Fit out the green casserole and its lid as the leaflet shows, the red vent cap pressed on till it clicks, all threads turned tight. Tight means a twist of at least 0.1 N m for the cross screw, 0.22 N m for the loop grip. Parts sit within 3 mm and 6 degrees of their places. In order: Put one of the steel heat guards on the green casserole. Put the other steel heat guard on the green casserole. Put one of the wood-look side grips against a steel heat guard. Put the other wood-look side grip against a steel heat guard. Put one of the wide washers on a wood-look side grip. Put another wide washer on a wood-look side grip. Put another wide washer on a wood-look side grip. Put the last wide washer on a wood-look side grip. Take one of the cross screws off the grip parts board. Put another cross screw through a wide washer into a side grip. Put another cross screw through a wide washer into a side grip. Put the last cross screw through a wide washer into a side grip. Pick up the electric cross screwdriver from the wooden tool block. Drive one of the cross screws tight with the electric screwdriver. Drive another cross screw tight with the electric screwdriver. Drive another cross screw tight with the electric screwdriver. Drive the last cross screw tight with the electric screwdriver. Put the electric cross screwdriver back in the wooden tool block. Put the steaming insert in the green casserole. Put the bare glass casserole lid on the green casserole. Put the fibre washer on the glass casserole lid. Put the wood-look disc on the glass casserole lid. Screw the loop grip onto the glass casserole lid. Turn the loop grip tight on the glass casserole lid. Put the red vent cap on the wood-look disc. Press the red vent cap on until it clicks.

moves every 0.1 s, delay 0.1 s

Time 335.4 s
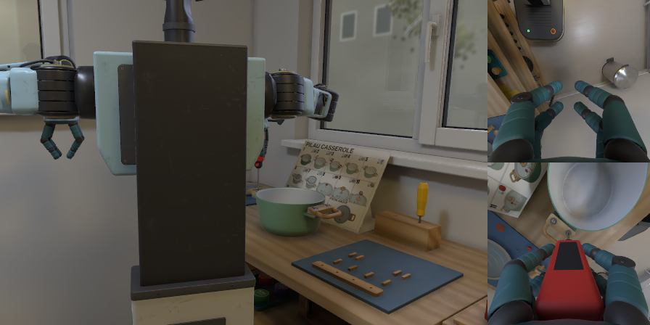C510 R514550602499600500476500403035t518474630i519525630m481525631r481474631e556506539 L379541515500600500403500474016t519516631i519484631m481484631r481516631e339500452

R500498498
R500498498500499500500
R500498498500497500500
R500497498
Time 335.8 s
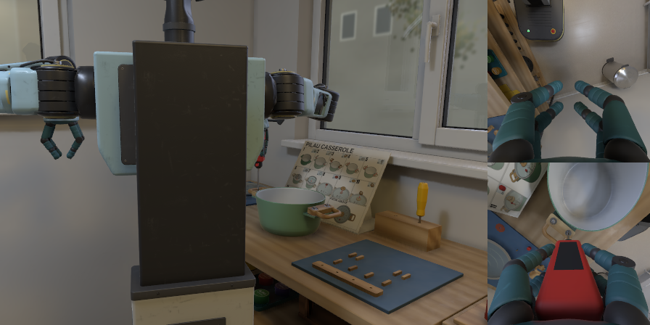C510 R514550602499600500476500403035t518474630i519525630m481525631r481474631e556506538 L379541516500600500403500474016t519516631i519484631m481484631r481516631e339500451

R500496498
R500495498t501523492i499464481m499467485r499535483
R500494498
R500493498
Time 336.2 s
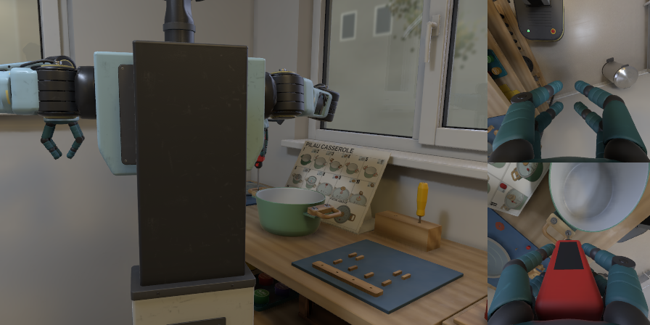C510 R514550602499600500478500402035t519474630i519526630m481525631r481474631e556506538 L379541516500600500403500474016t519516631i519484631m481484631r481516631e339500451

hold
hold
hold
hold
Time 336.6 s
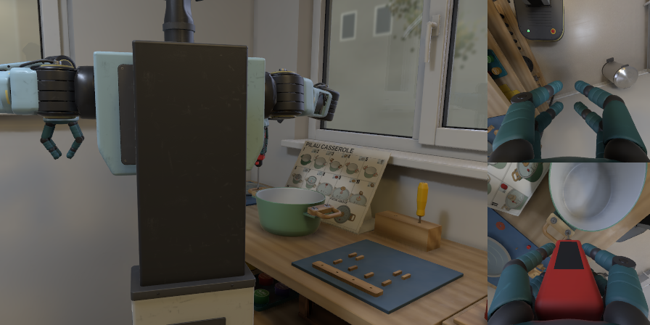C510 R514549602499600500478499402035t520474630i519526630m481525631r481474631e556506539 L379541515500600500403500474016t519516631i519484631m481484631r481516631e339500451

hold
hold
R501498498
hold
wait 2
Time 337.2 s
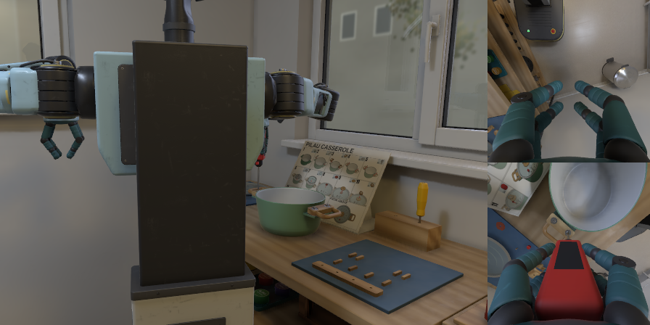C510 R514549602499600500478499402035t520474630i519526630m481525631r481474631e556506538 L379541516500600500403500474016t519516631i519484631m481484631r481516631e339500451

R505490492500499500500
R512482483500497500500
R526481464500494500500
R539487446500491500500
R550494432500490500500
